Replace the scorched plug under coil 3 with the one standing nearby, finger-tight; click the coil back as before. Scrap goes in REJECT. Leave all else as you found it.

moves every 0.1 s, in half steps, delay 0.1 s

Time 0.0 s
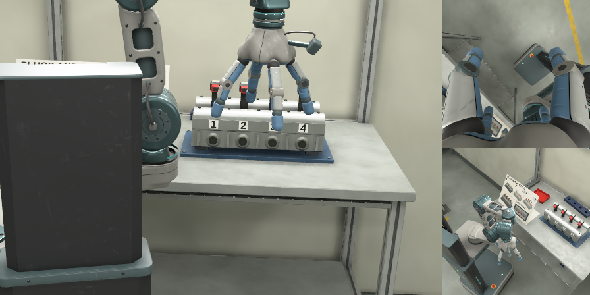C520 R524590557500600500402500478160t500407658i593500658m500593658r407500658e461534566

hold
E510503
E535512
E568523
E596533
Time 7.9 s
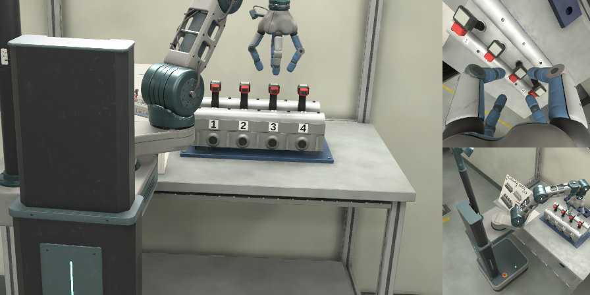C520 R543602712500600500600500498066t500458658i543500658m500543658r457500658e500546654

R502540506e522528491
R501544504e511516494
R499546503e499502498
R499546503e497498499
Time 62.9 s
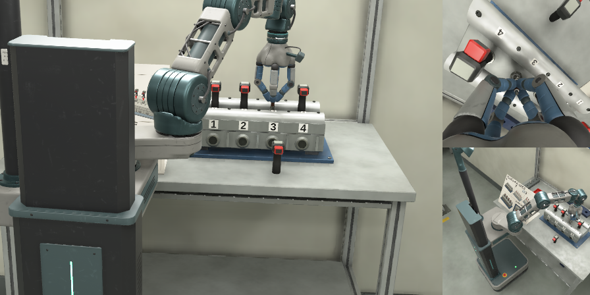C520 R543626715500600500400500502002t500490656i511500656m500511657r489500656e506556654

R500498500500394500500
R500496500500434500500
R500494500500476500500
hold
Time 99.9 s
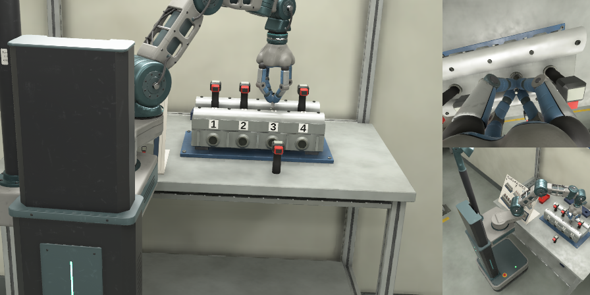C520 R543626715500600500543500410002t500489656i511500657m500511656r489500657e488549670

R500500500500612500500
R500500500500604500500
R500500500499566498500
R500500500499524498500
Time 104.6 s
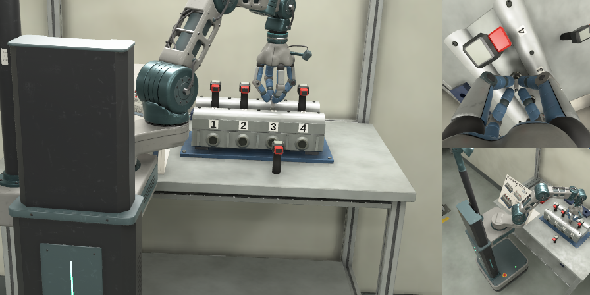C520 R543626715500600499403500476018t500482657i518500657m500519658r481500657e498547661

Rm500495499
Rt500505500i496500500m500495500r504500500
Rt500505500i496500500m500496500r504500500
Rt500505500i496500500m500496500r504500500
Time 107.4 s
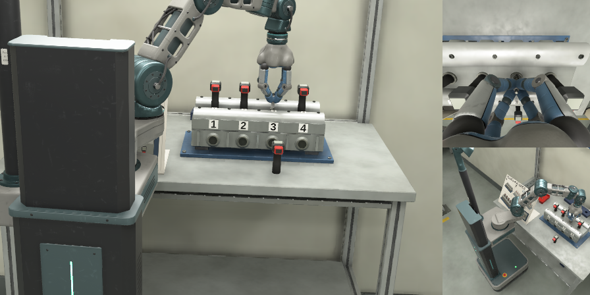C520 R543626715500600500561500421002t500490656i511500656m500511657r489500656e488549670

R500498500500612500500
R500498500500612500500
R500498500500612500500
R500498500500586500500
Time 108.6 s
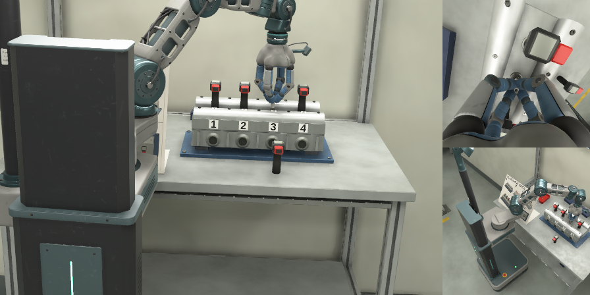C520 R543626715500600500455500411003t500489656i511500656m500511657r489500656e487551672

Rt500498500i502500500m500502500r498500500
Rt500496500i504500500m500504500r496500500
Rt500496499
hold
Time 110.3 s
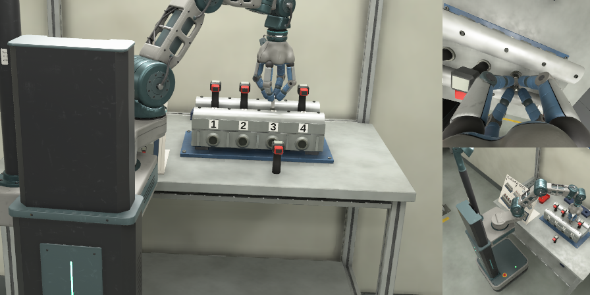C520 R543624715501600500594499466018t500481657i518500658m500519657r481500657e489548668

R500500500500388500500
R498500501500388500500
R500500500500388500500
R500500500500388500500
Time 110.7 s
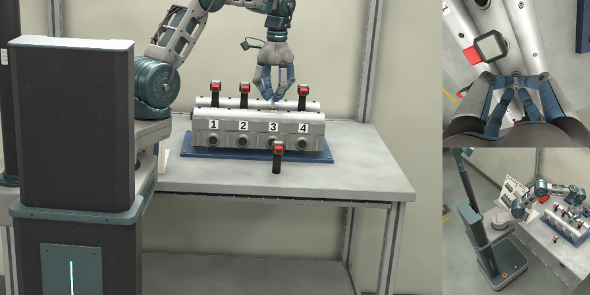C520 R543624715500600500588500547018t500481657i518500658m500519657r481500657e490547667

R500498500500388500500
R500500500500390500500
R500500500498390501500
R500500500498388501500
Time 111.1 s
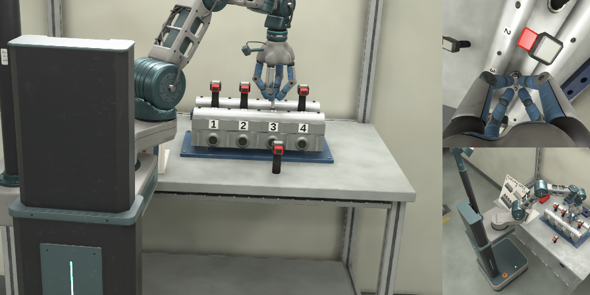C520 R543624715500600500525499597018t500481657i518500658m500519657r481500657e492546665

R500500500500388500500
R500500500500388500500
R500500500500388500500
R500500500500388500500
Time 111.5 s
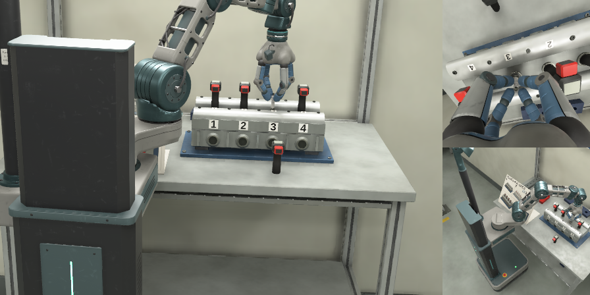C520 R543624715500600500445500583018t500481657i518500658m500519657r481500657e494546663

R500504500500388500500
R500506500500388500500
R500506500500388500500
R500504500500414500500
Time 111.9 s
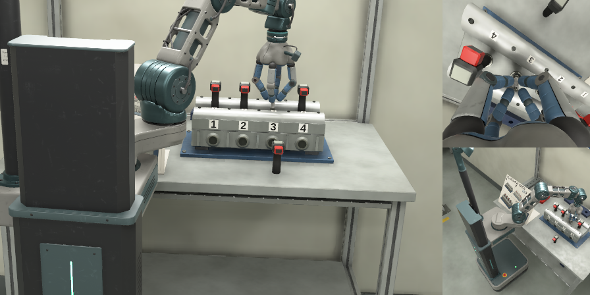C520 R543625715500600500401500515018t500481657i518500658m500519657r481500657e497547662

R500502500500458500500
hold
hold
hold
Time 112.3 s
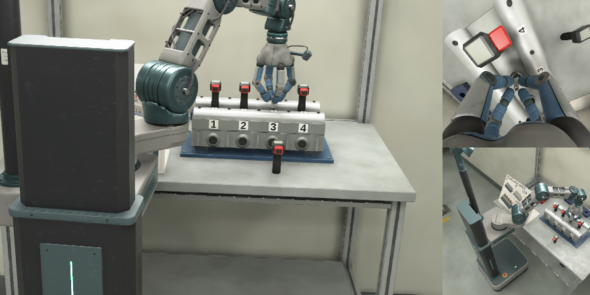C520 R543626715500600500403500475018t500481657i518500658m500519657r481500657e497547661

Rt500504500i494500500m500496500r505500500
hold
Rt500504500m500496500r505500500
Rt500504500i494500499m500496500r505500500
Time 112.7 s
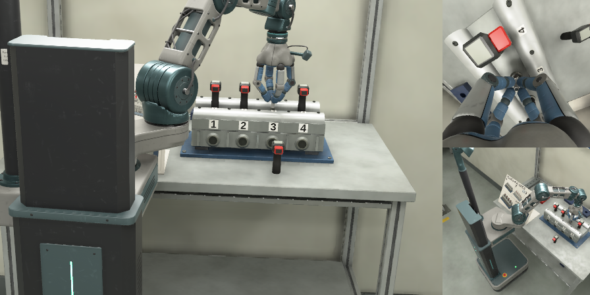C520 R543626715500600500403500476012t500484657i514500658m500516657r485500657e497547661

Rt500504500i499500499m500496500r505500500
Rt500504500m500496500r501500500
R500500500500524500500t500505497i490500495m500492496r509500495e504500494
R499500498500568500500t500515490i472500483m500476484r525500483
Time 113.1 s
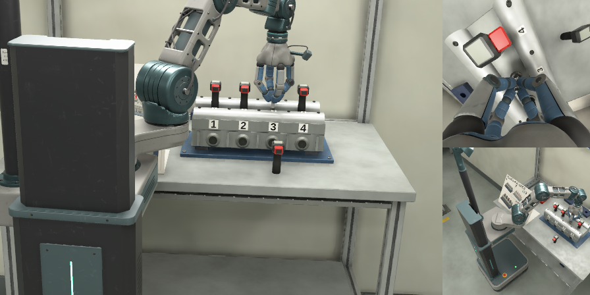C520 R543625715500600500402500478007t500487658i514500658m500513658r487500658e497547661

R499500498500600500500t500523484i463500473m500466474r535500473
R500500500500612500500t500524483i461500470m500464471r538500470
R500498500500612500500t500526481i459500465m500462467r540500466
R500498500500612500500t500527480i458500463m500460465r541500464
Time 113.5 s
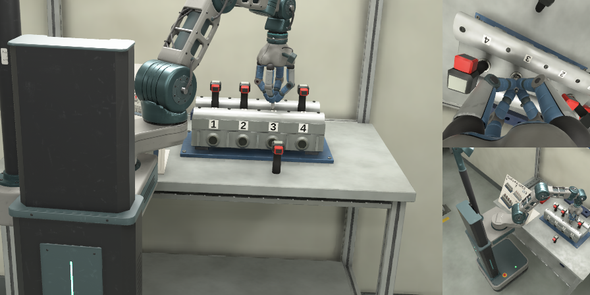C520 R543626715500600500412500548003t500489656i511500657m500511656r489500657e497547662

R500498500500612500500
R500498500500612500500
R500498500500612500500
R500498500500612500500
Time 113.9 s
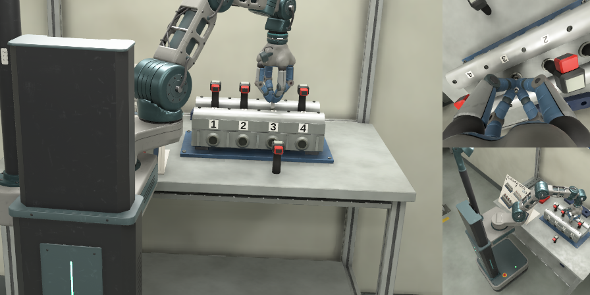C520 R543626715500600500477500597003t500489656i511500657m500511656r489500657e495547663

R500498500500612500500
R500498500500612500500
R500498500500612500500
R500498500500612500500
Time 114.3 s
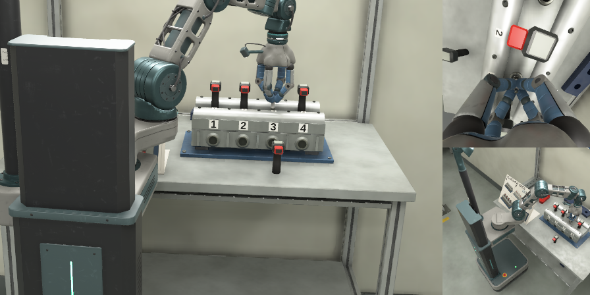C520 R543626715500600500557500582003t500489656i511500657m500511656r489500657e493547665

R500498500500612500500
R500498500500612500500
R500498500500612500500
R500498500500612500500
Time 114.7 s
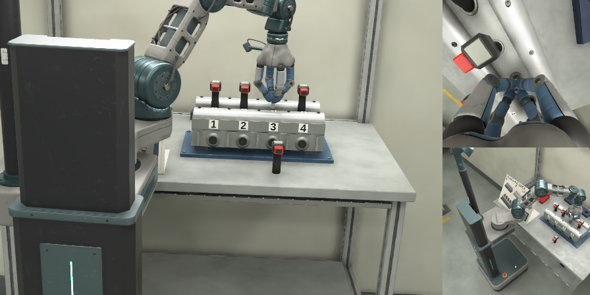C520 R543626715500600500599500513003t500489656i511500657m500511656r489500657e491547667

R500498500500612500500
R500498500500612500500
R500498500500612500500
R500498500500612500500
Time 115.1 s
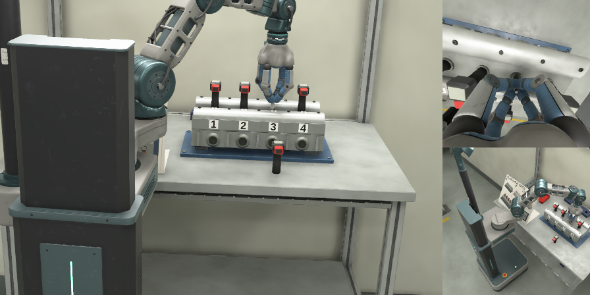C520 R543626715500600500576500435003t500489656i511500657m500511656r489500657e489548669

R500498500500612500500
R500498500500612500500
R500498500500612500500
R500498500500612500500
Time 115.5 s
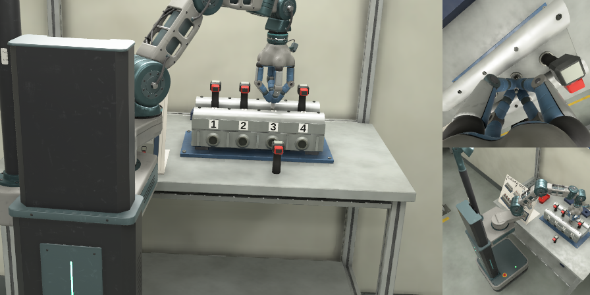C520 R543626715500600500503500400003t500489656i511500657m500511656r489500657e488549670

R500498500500588500500
R500498500499542498500
R500498500499510498500
Rt500524483i460500467m500462467r539500466
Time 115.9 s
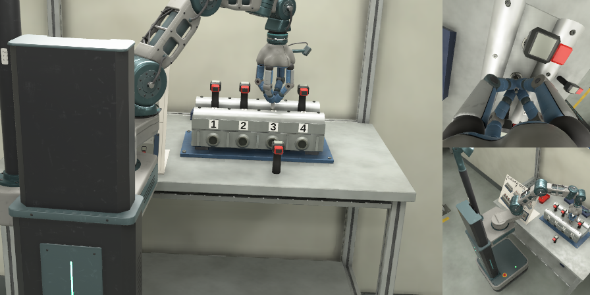C520 R543626715500600500455500411003t500489656i511500657m500511656r489500657e487550671

Rt500519488i467500476m500468476r533500475
Rt500518489i468500478m500470478r531500477
hold
Ri468500477m500470477
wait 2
Rt500510495i483500490m500484490r517500490
Rt500500501i500500501m500500501r499500500
Rt500498500i502500500m500502500r498500500
R500498500t500496500i504500500m500504500r496500500
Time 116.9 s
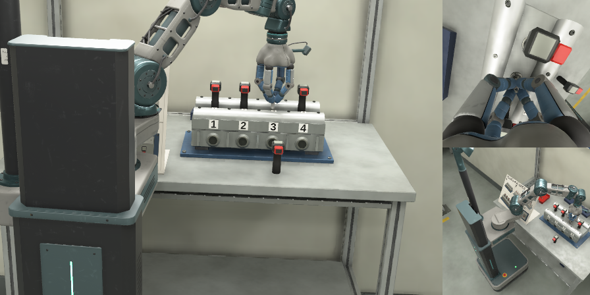C520 R543626715500600500455500411006t500487657i513500658m500513657r487500657e487550671

Rt500497499m500503499
hold
R499500498t500499500i503500500m500502500r497500500
Rt500498501i503500500m500502501
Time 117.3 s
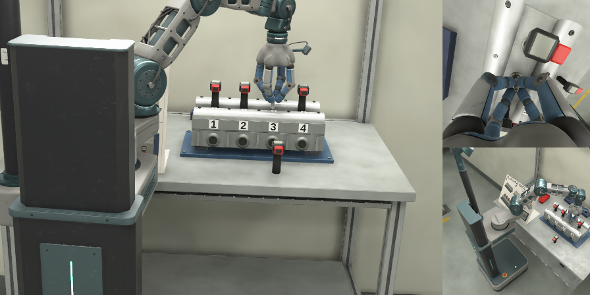C520 R543626715500600500455500411013t500484656i516500658m500516657r484500657e487550671

R500498500500476500500t500498501m500502501
R500494500500432500500t500498501
R500492500500400500500r499500500
R500492500500388500500m500501500
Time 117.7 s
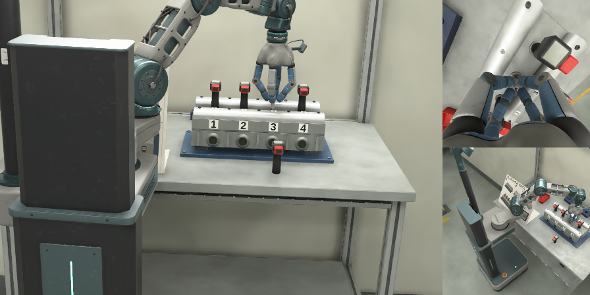C520 R543625715500600500486500401016t500482657i518500658m500518657r482500657e487550671

R500494500500388500500t500499500
R500498500500388500500
R500498500498388501500
R500500500498388501500
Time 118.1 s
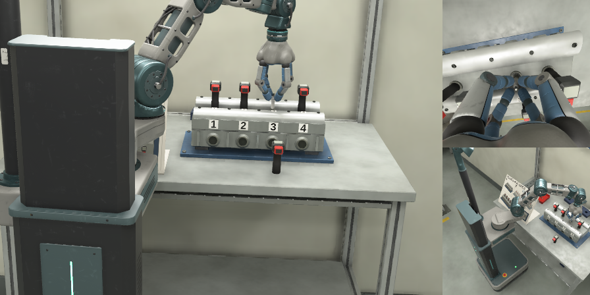C520 R543624715501600500564500423018t500481657i518500658m500518657r481500657e488548669

R500500500501388502500
R499500498501388502500
R499500498500388500500
R500500500500388500500
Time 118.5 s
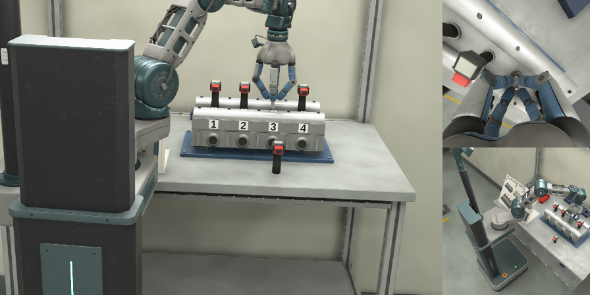C520 R543624715500600500600500496018t500481657i518500658m500518657r481500657e490547667

R500498500500388500500
R500500500500388500500
R500500500500388500500
R500500500500390500500
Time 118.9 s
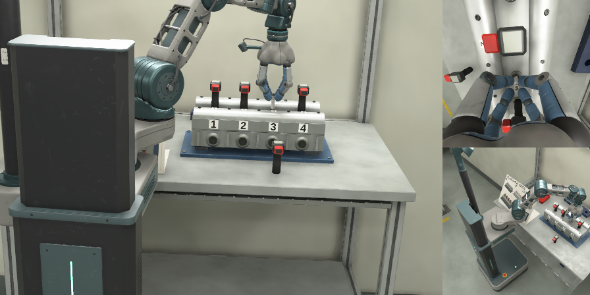C520 R543624715500600500570500572018t500481657i518500658m500518657r481500657e492546666

R500500500500390500500
R500500500500388500500
R500500500500388500500
R500500500500388500500
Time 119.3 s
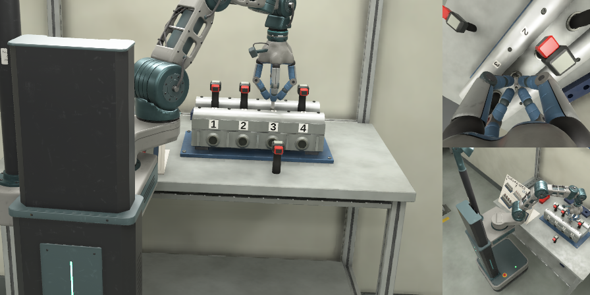C520 R543624715500600500494500600018t500481657i518500658m500518657r481500657e494546664

R500500500500388500500
R500500500500388500500
R500500500500388500500
R500502500500388500500
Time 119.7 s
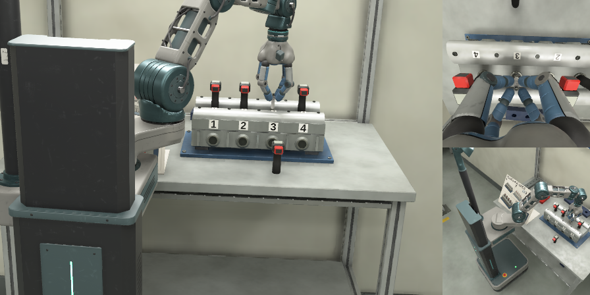C520 R543624715500600500422500562018t500481657i518500658m500518657r481500657e496546662

R500506500500388500500
R500506500500388500500
R500504500502414499500
R500502500502458499500
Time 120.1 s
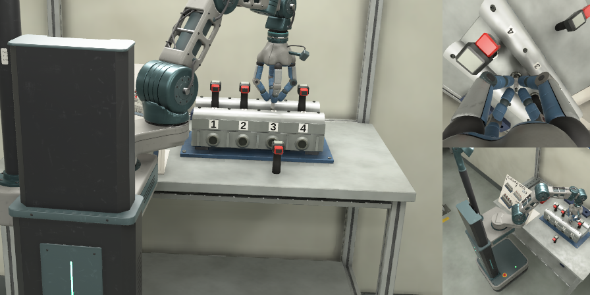C520 R543625715499600500401499486018t500481657i518500658m500518657r481500657e498547661

hold
hold
hold
hold
hold
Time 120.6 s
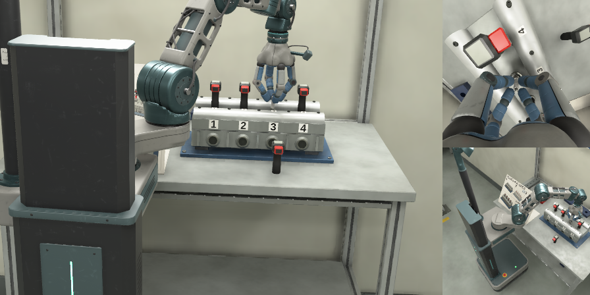C520 R543625715500600500403500476018t500481657i518500658m500518657r481500657e498547660

R500502500
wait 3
Rt500505500i495500500m500495500r504500500
hold
Rt500505500i494500500m500495500r504500500
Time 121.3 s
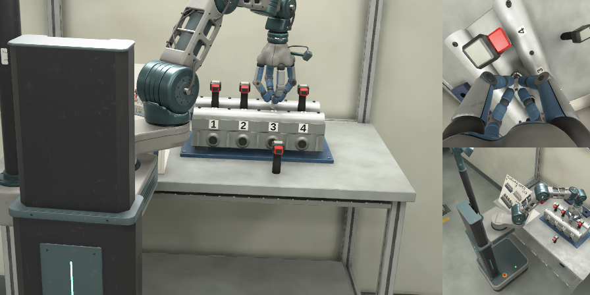C520 R543626715500600500403500476016t500482657i518500658m500518657r482500657e498547660

Rt500505500i494500500m500495500r505500500
Rt500505500i494500500m500495500
Rt500501499i498500499m500499499r501500500
Rt500512493i481500488m500481489r517500490
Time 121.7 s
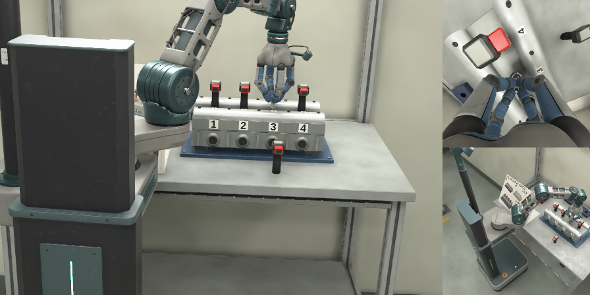C520 R543625715500600500403500476007t500487658i512500659m500513658r486500658e498547660

Rt500523484i466500473m500466474r533500475
Rt500530478i457500461m500457462r542500463
Ri458500463m500458463
R500496500500524500500t500528479r540500465
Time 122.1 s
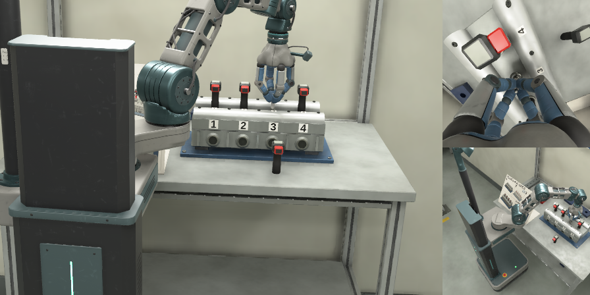C520 R543626715500600500403500476003t500489656i510500657m500511657r488500656e498547660

R498496501500568500500
R498498501499598498500
R498498501499608498500
R500498500500608500500
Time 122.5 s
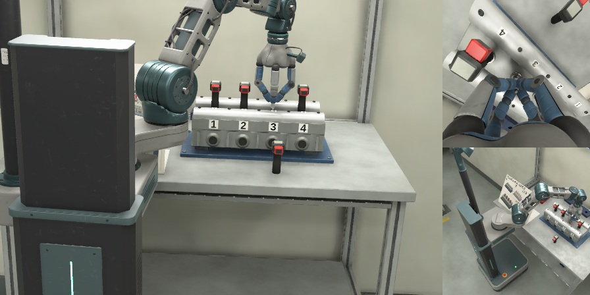C520 R543626715500600500402500518003t500490656i510500657m500511657r488500656e497547661

R500498500500608500500
R500498500500610500500
R500498500500610500500
R500498500500610500500
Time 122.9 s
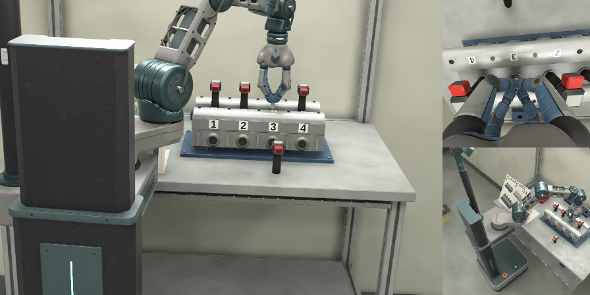C520 R543626715500600500446500584003t500490656i510500657m500511657r488500656e495546663

R500498500500610500500
R500498500500610500500
R500498500500608500500
R502498499500608500500
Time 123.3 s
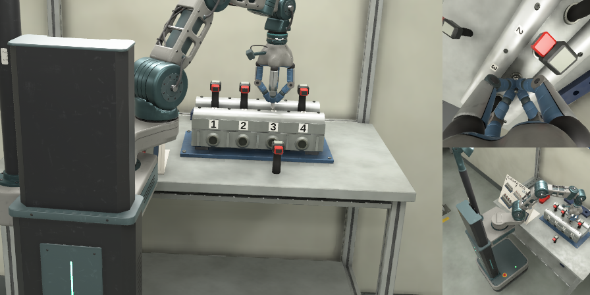C520 R543626715500600500524500597003t500490656i510500657m500511657r488500656e493546665

R502498499500610500500
R502498499500610500500
R500498500500610500500t500527480
R499498498500610500500
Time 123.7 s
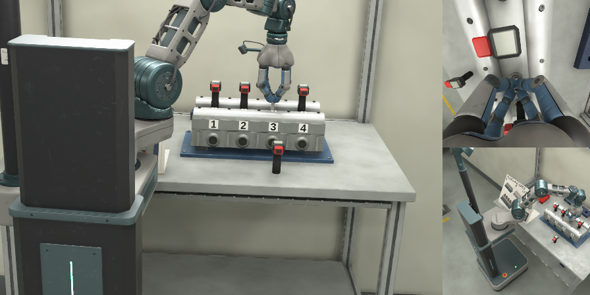C520 R543626715500600500587500549002t500489656i510500657m500511657r488500656e491547667

R499498498500608500500
R499498498500608500500
R499498498500610500500
R499498498500610500500
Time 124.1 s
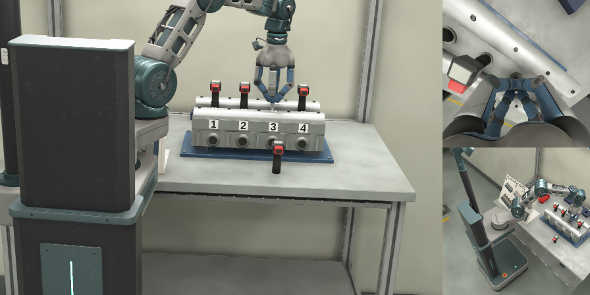C520 R543626715500600500596500471003t500489656i510500657m500511657r488500656e489548668

R499498498500608500500
R499498498500608500500
R499498498500610500500
R499498498500586500500
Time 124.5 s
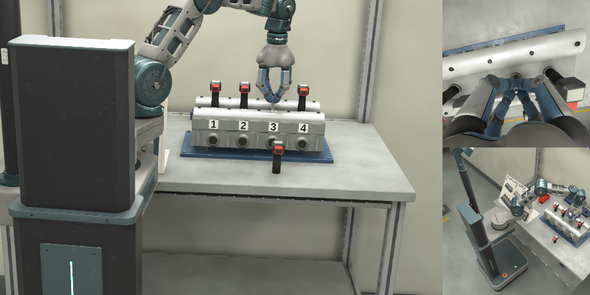C520 R543626715500600500545500411003t500489656i510500657m500511657r488500656e488549670

R497498497500544500500
hold
R497498499
hold
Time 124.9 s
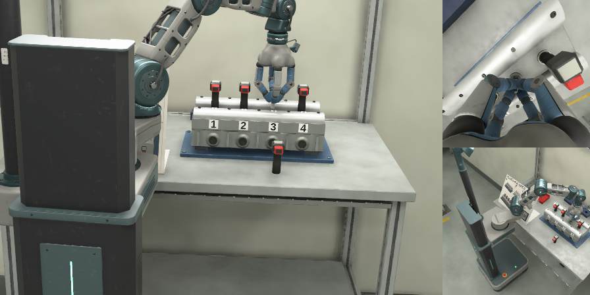C520 R543626715500600500507500400003t500489656i510500657m500511657r488500656e487550671

R497498499501524502500
R497498499501568502500
R497498499500598500500
R497498499500610500500
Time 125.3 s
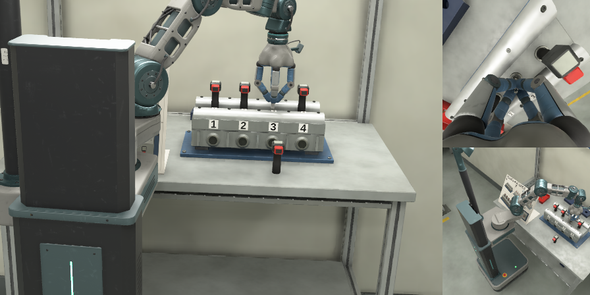C520 R543626715500600500485500401002t500490656i510500657m500511657r488500656e487550671

R496498499500588500500t500526482r542500464
R494498500500544500500i462500466r543500463
hold
hold
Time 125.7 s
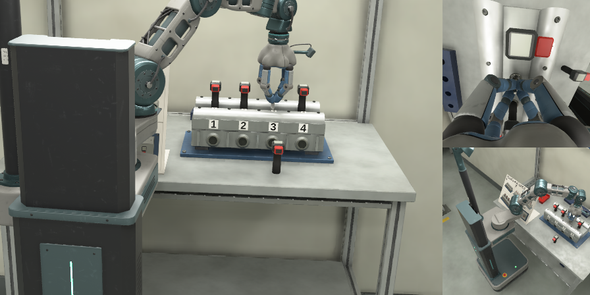C520 R544626715500600500433500426002t500490655i508500656m500511657r486500657e487551671

R494496502t500520487i470500476m499466474r535500474
R494490502t500507496i489500493m500487493r513500493
R494476502t500499500i501500500m500501500r499500500
R494458502t500497500i503500500m500503500r497500500
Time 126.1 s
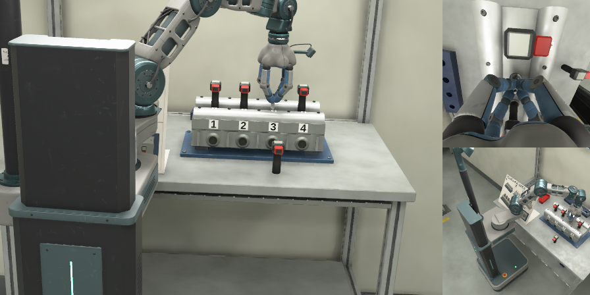C520 R544626715500600500432500427004t500489656i509500657m500512657r485500657e487551671

R496440501t500496499i504500499m500505499r495500499
R497444497t500483501i519500500m500517500r483500500
R500468481498492501500t500473501i530500500m500527500r473500500
R499492460498484501500t500476501i527500501m500524500r478500500
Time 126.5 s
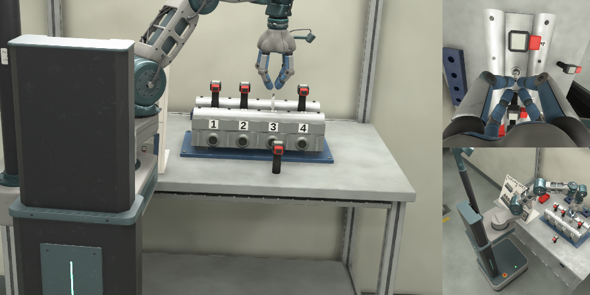C520 R543614715501600500433501426026t500478656i520500657m500522657r475500657e486549670

R499512435500474500500t500485501r487500500
R501524413501466502500
R499532401501460502500i503500500
R499536397500458500500
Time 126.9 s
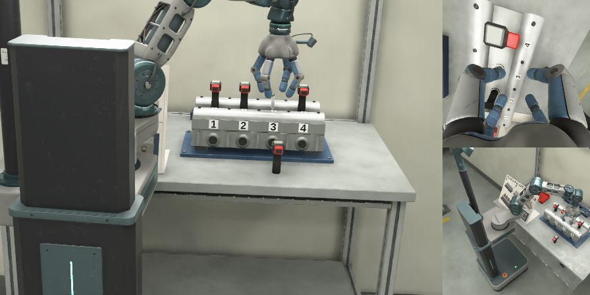C520 R543618699500600500450500414065t500458658i542500657m500542657r458500657e483544663

R497540398497458499500
R497542398498458501500
R499542403500460500500
R500540411500464500500
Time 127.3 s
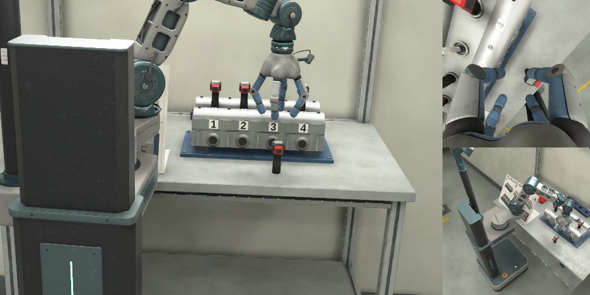C520 R543627677500600500479500402065t500458658i543500657m500542657r458500657e479540654

R498536437498472501500
R500528462498482501500
R501516483
R500504494499498498500
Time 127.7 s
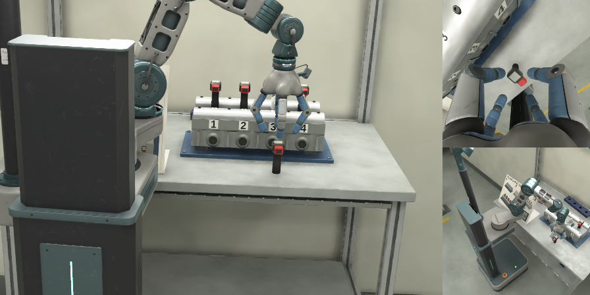C520 R544634665499600500497500400065t500458658i543500657m500542657r458500657e480539649

hold
hold
R501516502
R501534502
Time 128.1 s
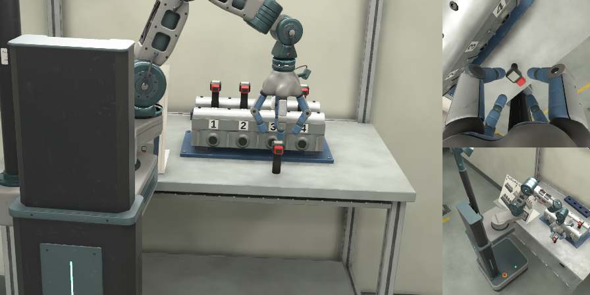C520 R544634665501600500498500400065t500458658i543500657m500542657r458500657e480538649

R501546502
R500548500
R500540500
R498526501
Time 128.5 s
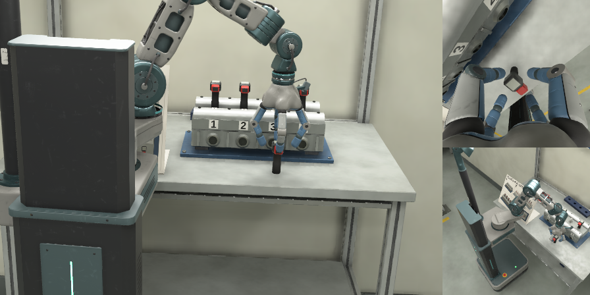C520 R544644665500600500498500400065t500458658i543500657m500542657r458500657e484540650

R500512500
R500504500
hold
hold
Rt500505500i495500500m500496500r505500500
